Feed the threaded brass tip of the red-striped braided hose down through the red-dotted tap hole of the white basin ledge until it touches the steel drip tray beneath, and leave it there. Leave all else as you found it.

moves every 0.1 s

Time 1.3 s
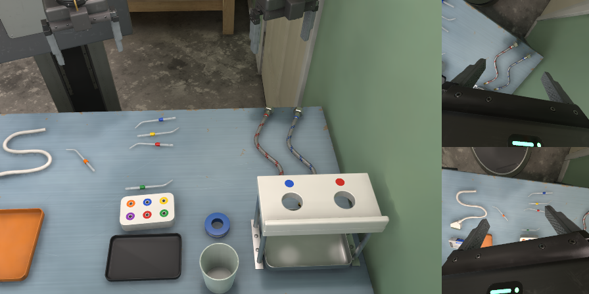C551 R433631417500600500592500538110e380548385 L532631428500600500592500538110e526545489

hold
B500500494
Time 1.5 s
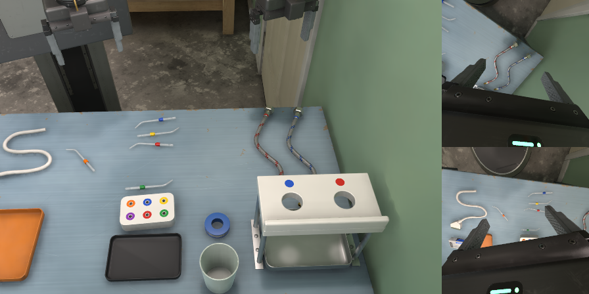C551 R433631417500600500592500538110e380548385 L532631428500600500592500538110e526545489

B500500479
L499500499 B500500461
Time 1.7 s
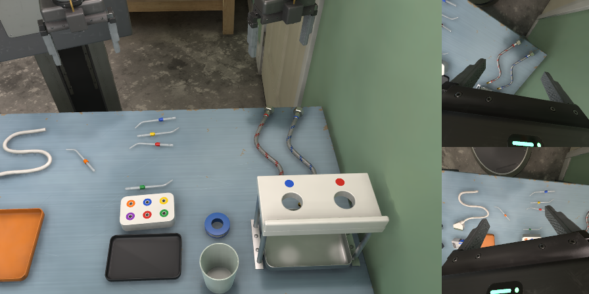C551 R431631416500600500594500534110e378548386 L530631423500600500594500534110e526545486

R498500498 B500500449
L498499498 B500500446
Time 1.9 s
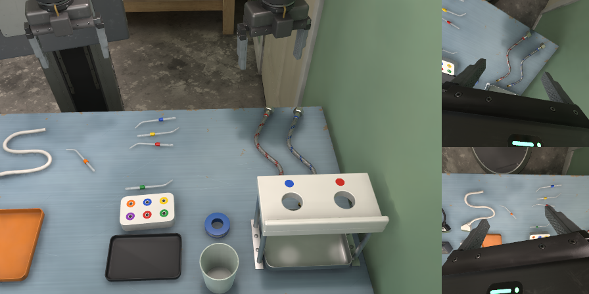C551 R424631412500600500596500527110e370548387 L525632411500600500596500527110e526545476

L499499499 B500500453
B500500469
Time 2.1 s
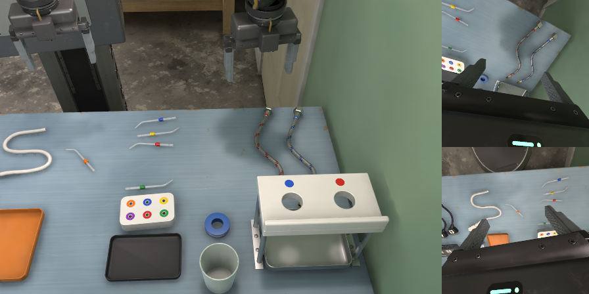C551 R420631410500600500598500521110e363548389 L520631403500600500598500521110e525545465

B500500487
R502500502 L502500503
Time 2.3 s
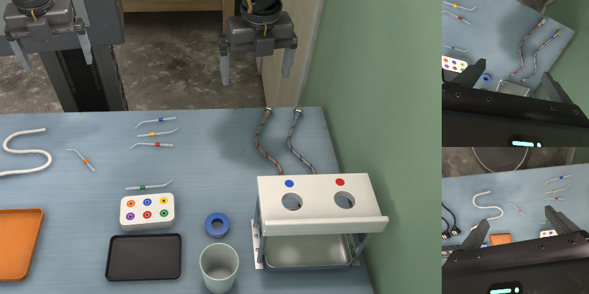C551 R418631410500600500598500519110e360548389 L518631400500600500598500519110e524545461

hold
hold
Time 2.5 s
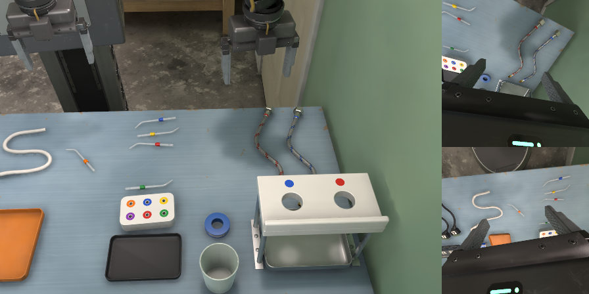C551 R419631410500600500598500519110e361548389 L519631401500600500598500519110e524545462

L499500499
hold
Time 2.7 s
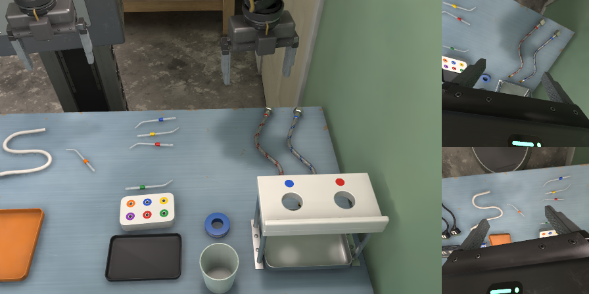C551 R419631410500600500598500519110e361548389 L519631401500600500598500519110e524545462

hold
hold
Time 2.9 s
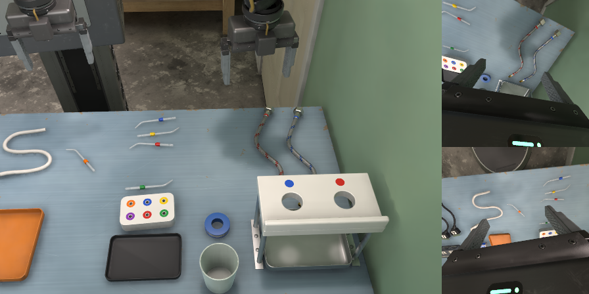C551 R419631410500600500598500519110e361548389 L519631401500600500598500519110e524545462

L502507505501503500460
L504515509502506499460
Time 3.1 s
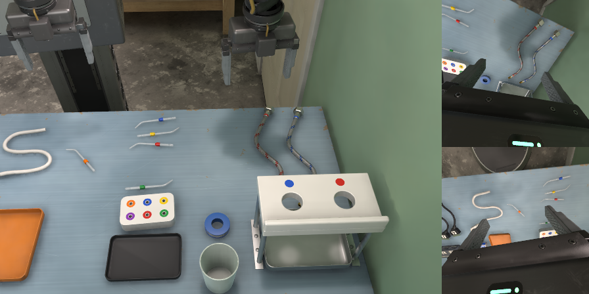C551 R419631410500600500598500519110e361548389 L519634402500600501599499516110e525545462

L507523512502509499460
L508529515503512499460
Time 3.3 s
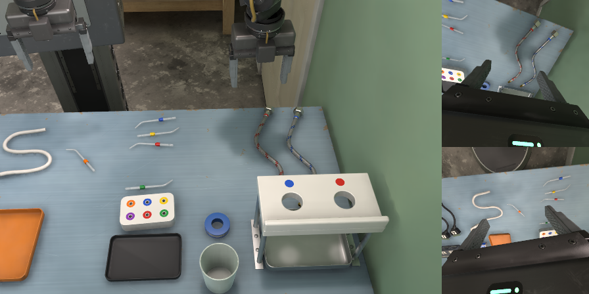C551 R419631410500600500598500519110e361548389 L521639405501600503600499509084e527547463

L509536518504515500460
L510540519504516500466
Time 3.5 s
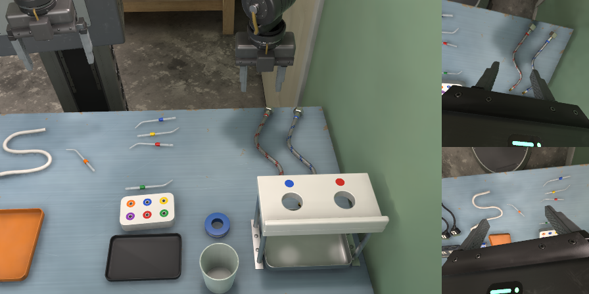C551 R419631410500600500598500519110e361548389 L523647409502600506600499497055e529550462

L510543519504517499500
L509543517504517499500
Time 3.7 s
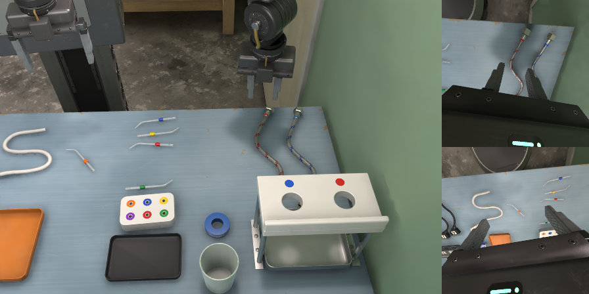C551 R419631410500600500598500519110e361548389 L525657413503600509599498484042e532555461

L508540515505515500500
L507534511504513500500
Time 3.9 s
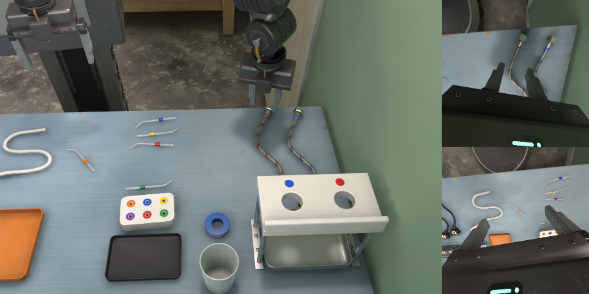C551 R419631410500600500598500519110e361548389 L527665416504599512596499473042e535559458

L504526508503510500500
L503519507502507500500
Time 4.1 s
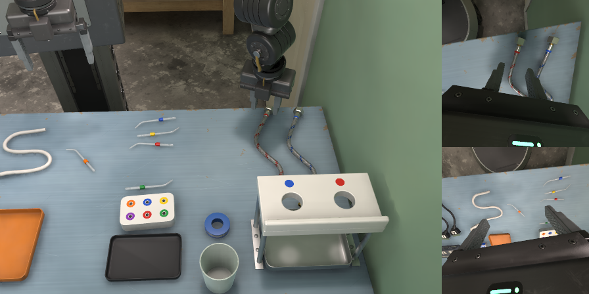C551 R419631410500600500598500519110e361548389 L528671418505599514594500466042e536562455

L501510503501504500500
L500503501
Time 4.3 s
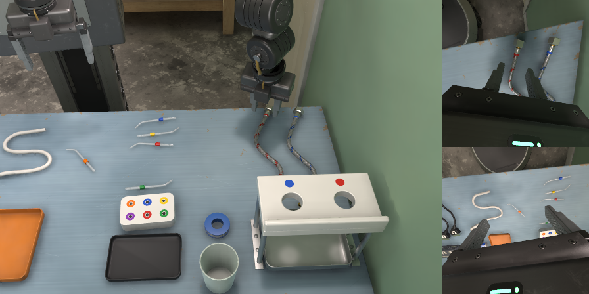C551 R419631410500600500598500519110e361548389 L528673418505599514593501464042e537564454

hold
hold
L500510501
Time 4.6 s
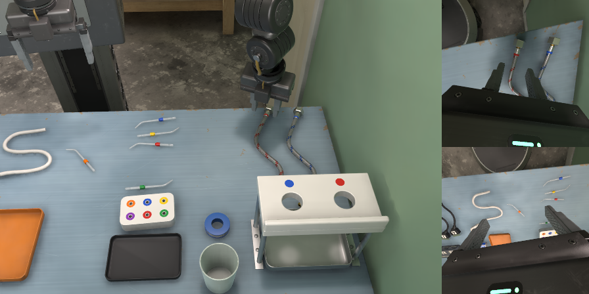C551 R419631410500600500598500519110e361548389 L528673418505599514593500464042e537564455

L501520503
L502525504
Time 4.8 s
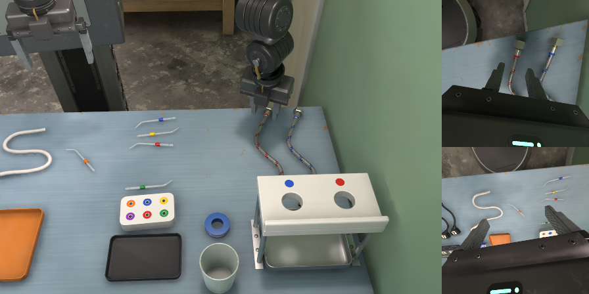C551 R419631410500600500598500519110e361548389 L528677419505599514593500464042e538566453

L501523503
L500516503
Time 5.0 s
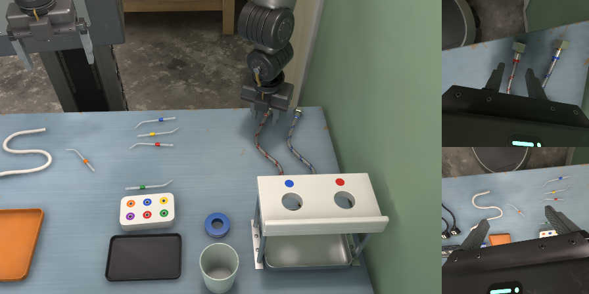C551 R419631410500600500598500519110e361548389 L528682420505599514593501464042e539570451

L500508502
hold
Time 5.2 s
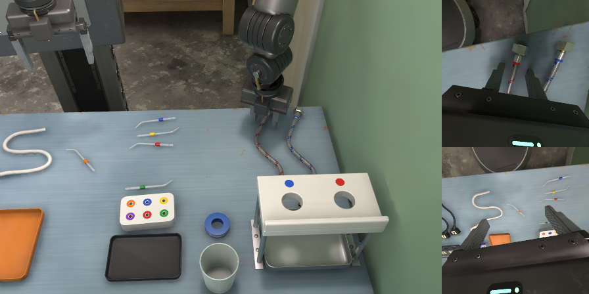C551 R419631410500600500598500519110e361548389 L528684420505599514593500464042e539571451

L500501500
L500500500499500500460
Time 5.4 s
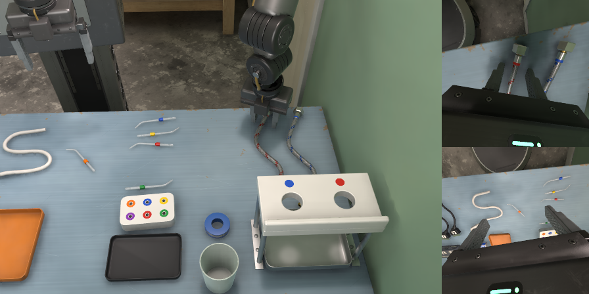C551 R419631410500600500598500519110e361548389 L529685420505599514593500464042e539571451

L499500500500500500460
L499500500500500500460
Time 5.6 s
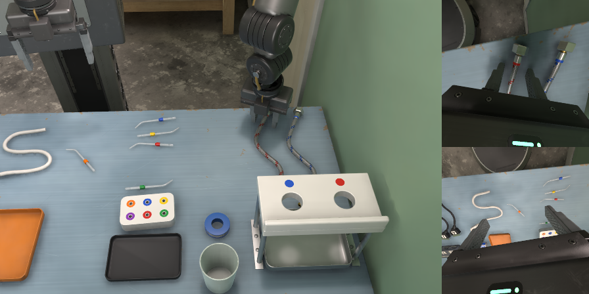C551 R419631410500600500598500519110e361548389 L528685420505599514593500464037e539571451

L500500500500500500463
hold
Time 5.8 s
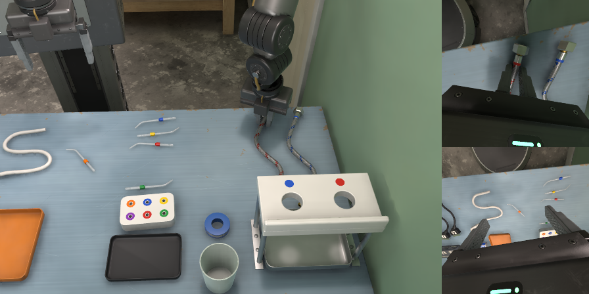C551 R419631410500600500598500519110e361548389 L528685420505599514593500464010e539571451

hold
hold
hold
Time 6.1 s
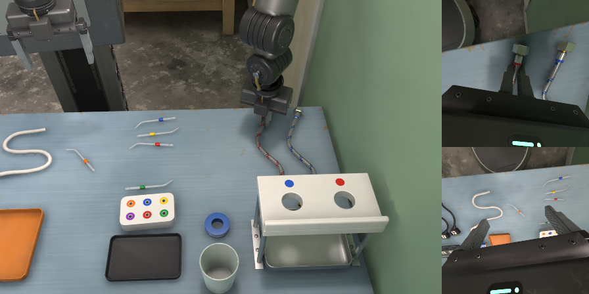C551 R419631410500600500598500519110e361548389 L528685420505599514593500464010e539571451

L500496499
L501492497499500500500
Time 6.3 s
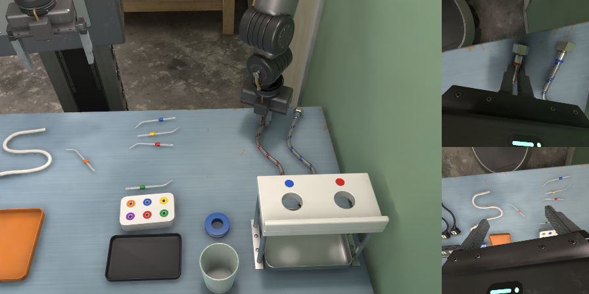C551 R419631410500600500598500519110e361548389 L529684420505599514593500464010e539571451

L501486495498501499500
L502481493497501499500
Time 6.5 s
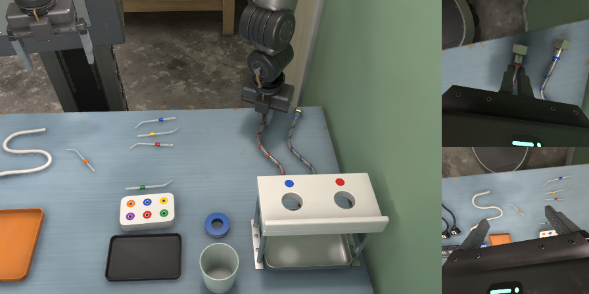C551 R419631410500600500598500519110e361548389 L529681419505599512593499464010e539569453

L503476491496502499500
L504472490494504499500
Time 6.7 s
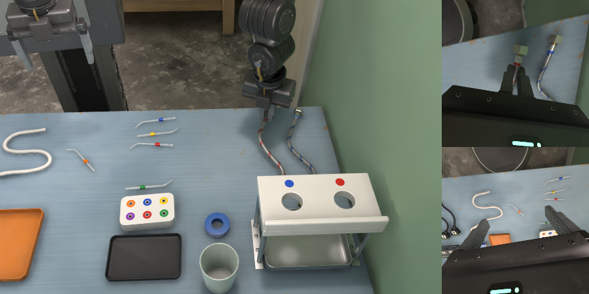C551 R419631410500600500598500519110e361548389 L530676417506599509593498462010e538567455

L504468488493506499500
L504466487493508498500
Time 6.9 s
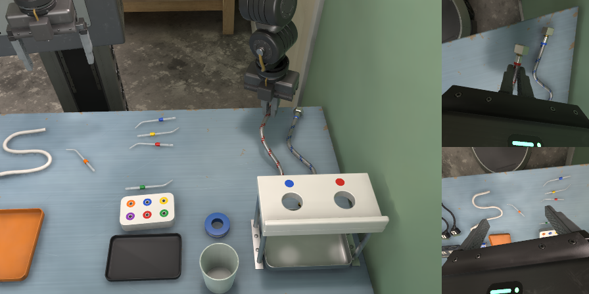C551 R419631410500600500598500519110e361548389 L530670414507600504591495459010e538563460

L505465486492511497500
L504466487492513497500
